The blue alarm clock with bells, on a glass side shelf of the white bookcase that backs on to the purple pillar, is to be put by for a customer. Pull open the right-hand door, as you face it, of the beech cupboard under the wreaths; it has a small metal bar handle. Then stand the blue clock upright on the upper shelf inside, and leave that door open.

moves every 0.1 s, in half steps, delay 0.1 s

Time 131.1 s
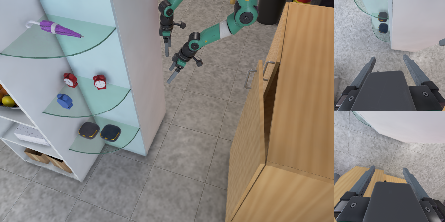C552 R494727533500600500518500598080e534623551 L493726481453588508518500598080e569633468

B504571449
B504571449
B504569451
B504566453
B503562455
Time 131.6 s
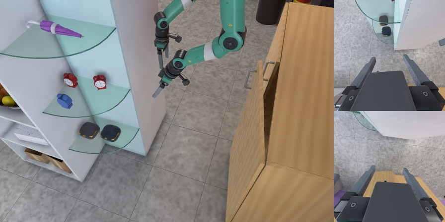C552 R487727509500600500535500593080e529623520 L477726459455588517535500594080e549633432

B503557459
B502551463
B502544469
B501536474
B501527481
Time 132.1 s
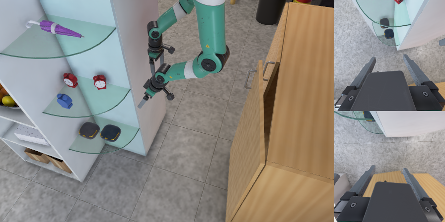C552 R481727494500600500547500589080e524623502 L464726446457588522547500589080e534633412

B500517487
B500508494
hold
hold
hold
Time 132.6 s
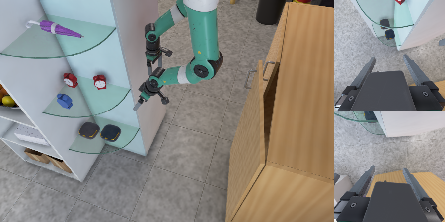C552 R479727491500600500549500587080e522623496 L461726443458588524549500587080e528633405

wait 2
R500504500e500504500 L500504500
R500514500e500514500 L500514500e500514500
R500528500e500528500 L500528500e500528500
R500542500e497540500 L500542500e500542500
R500556500e479534498 L500556500e497550502
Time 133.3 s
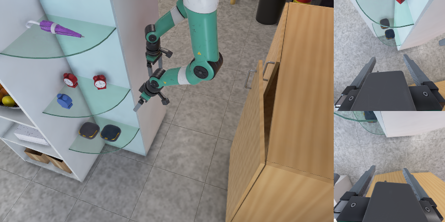C552 R479729491500600500549500587080e522624496 L461728443458588524549500587080e527635405

R500564500e458522496 L500564500e494554505
R497564500e463528497 L500564500e495556503
R497558500e483544497 L500558500e498556501
R500558500e496552501 L500558500e500556500
R500558500e500556500 L500556500e500556500
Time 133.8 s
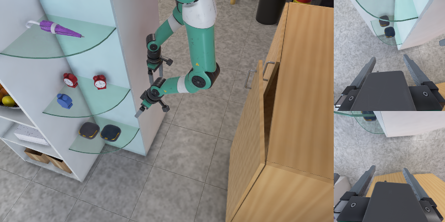C552 R479743491500600500549500587080e516634495 L460742443458588524549500587080e527649406

R500560500e497554500 L500558500e498556501
R500558500e500558500 L500556500e500556500
R497556500e504560499 L502556499e502556499
R497556500e504560499 L502556499e502556499
R500560500e500556500 L500558500e498556501
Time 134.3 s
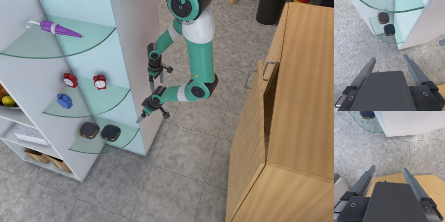C552 R479755491500600500549500587080e516647495 L460754443458588524549500587080e527661406

R500560500e497556500 L500560500e498558501
R500558500e500556500 L500558500e498556501
R500556500e503558500 L500556500e500556500
R500550500e527576503 L500548500e503554498
R500538500e545580505 L500536500e506548495
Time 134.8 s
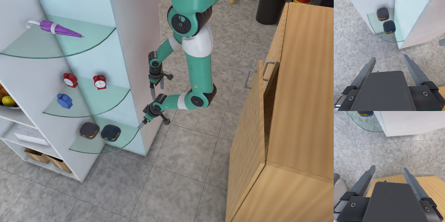C552 R479766491500600500549500587080e516656495 L461765443458588524549500587080e527671406

R500522500e537558503 L500522500e506532495
hold
hold
hold
hold
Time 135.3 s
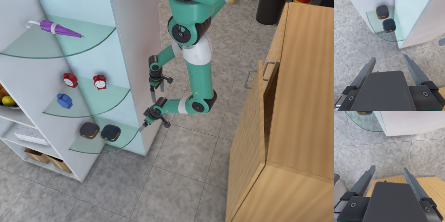C552 R479771491500600500549500587080e522667496 L460770443458588524549500587080e528677405

hold
R510506510499504498500 L510502510500506503500
R521512522498510497500 L522504521501512504500
R538520542498518494500 L540504538503522508500
R550526560497524492500 L551506550504530509500
R566532575496532491500 L562504559507536513500
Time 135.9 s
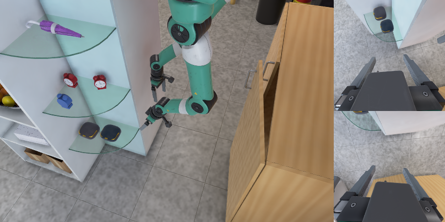C552 R482773494502600499554500584080e523668497 L463770446458587526554501584080e528677403

R576534586494536492500 L571504565509540513500
R584534590494540492500 L574500565513544511500
R587532590497542492500 L575500564514546509500
R587530590498542494500 L575498560515546507500
R590526588499542496500 L580496556516544506500
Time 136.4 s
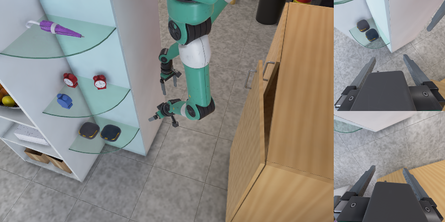C552 R497779512507600494574499568080e532672507 L477771459460581544576502565080e524676396

R592524587499542496500 L580494553515544504500
R593520586502544496500 L582492549516546501500
R593518586502544496500 L583492547516546501500
R595514584503544498500 L582490542514546500500
R597512583503544498500 L585488540513544501500
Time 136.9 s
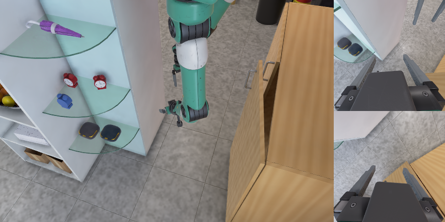C552 R519785532507599490592498538080e544675517 L495769471478573565594499533080e518676394

R597508580504544499500 L586488537512544499500
R599504579506542498500 L586486534512544499500
R599502576507542500500 L587486531510544497470
R593498571507540500500e540498528 L588486530509546496500e489504513
R584496565507536500500e538500522 L588484530506546495468e493506515
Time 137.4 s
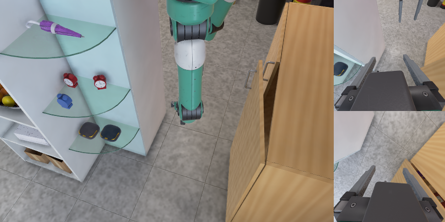C552 R539786548503599490600497507080e552673525 L513766479501567574600497502077e514676396

R568498550507528500500e533506508 L589484525505546497500
R550498535506520498500 L591482521502548496500
R529498523 L594480524503548498500
L590480522503546498500
L591480521503546498500
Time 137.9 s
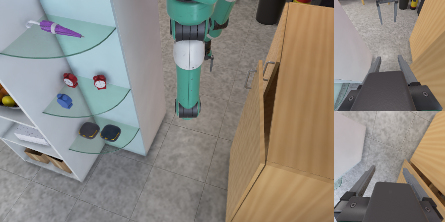C552 R551785557502600494599498490080e557674527 L532762484527564572595495468048e513678399

L590476519502546499500
L590476519500546500500
L590474519498546501500
L589474517497546502500
L590470519496544505500
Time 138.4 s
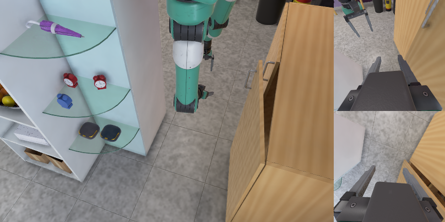C552 R551785557502600494599497490080e557674527 L552757489550563559579496439048e512679407

L590468516495544506500
L592466515494544509500
L591464514494544512500
L593462512495542513500
L591458511493542515500
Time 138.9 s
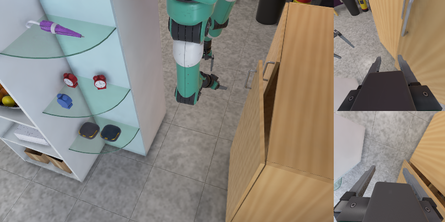C552 R551785557502600494599497490080e557674527 L569751492561568541558497419048e515679416

L593456510493540517500
L587454509494536522500
L581454506494532522500
L564462503497524520500
L546470502498516514500
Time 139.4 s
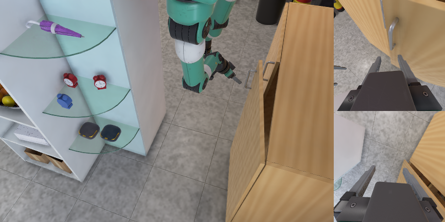C552 R551785557502600494599497490080e557674527 L590741494559579519532499405048e525675433

L526484501499510508500
L513492501
L503498500
L500498500500500500500
hold
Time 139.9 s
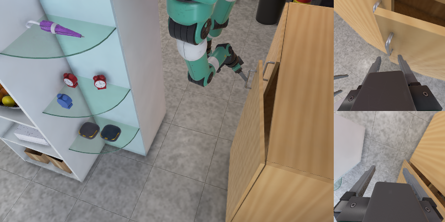C552 R551785557502600494599497490080e557674527 L594738494555582515526500403048e528674435

L500500500
hold
L506504501500500500486
L513510505
L524518510
L534528513
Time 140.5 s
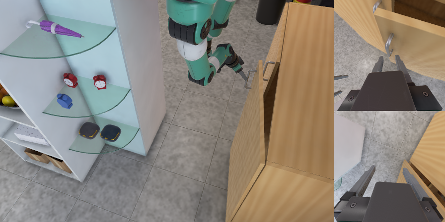C552 R551785557502600494599497490080e557674527 L596740495555582515526500404034e529673437

L536530516500498500500
L532528514
L527524510
L523520508
L517514507500500500466
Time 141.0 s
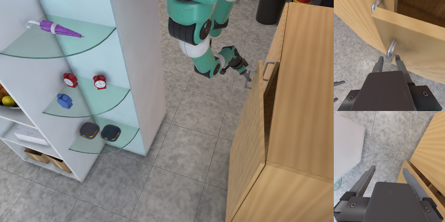C552 R551785557502600494599497490080e557674527 L603746497555582515527500404034e536669444

hold
hold
hold
hold
hold
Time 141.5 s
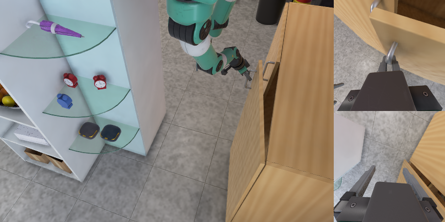C552 R551785557502600494599497490080e557674527 L604746498555582515527500404012e537668445

L498500504500498500500
L489500505
L480500507500494500500
L469500508500492500500
L457500509499490498500
L439500512499488498500
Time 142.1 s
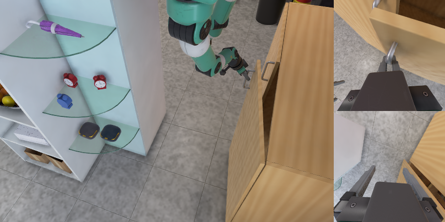C552 R551785557502600494599497490080e557674527 L601746498555582517529500404012e535669443

L419500511499484498500
L398500509500478500500
L383500505500474500500
L374500499500472503500
L370498494500470503500
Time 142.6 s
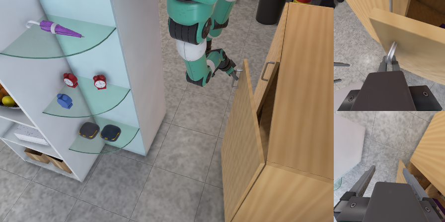C552 R551785558502600494599497490080e557674527 L581746500551582525543501410012e522676431

L371498489500470503500
L371496482500470503500
R500500497 L372496476500470503500
R500500497 L372496469500470503500
L373494463500470503500
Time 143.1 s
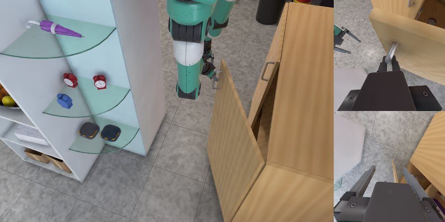C552 R551785558502600494599497490080e557674527 L553746497545582535560501420012e514679416

L375494457500470503500
L379494451500470503500
L380492446500470503500
L384492441500470503500
L385492435500470503500
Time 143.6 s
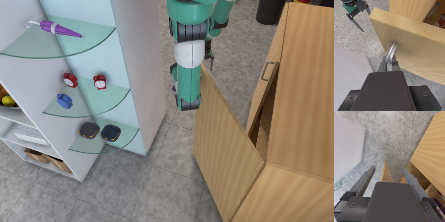C552 R551785558502600494599497490080e557674527 L529746490538582543574501432012e515679406

L388490430500472503500
L391490423500472500500
L394492421500472500500
L399494417502474496500
L402496415503476493500
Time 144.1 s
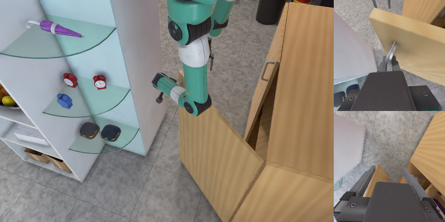C552 R551785558502600494599497490080e557674527 L504746477530581550585501448012e523678402

L407498412504478492500
L410500409504476492500
L412502405501476492500
L416506403500476493500
L419508398498474494500
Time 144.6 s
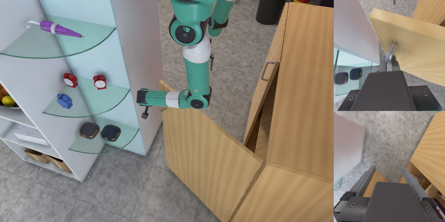C552 R551785558502600494599497490080e557674527 L480746457520579558594501467012e522678412

L423510396498474494500
L426512393497474495500
L430514393495474496500
L435514389490474500500
L437510385482472503500
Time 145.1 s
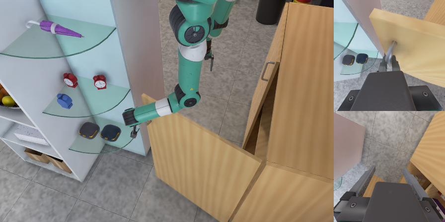C552 R551785557502600494599497490080e557674527 L464746438510578562599501484012e512679413

L441504380474470509500
L443496376471470511500
L448490372477472512500
L452484372485476510500
L459480377491480509500
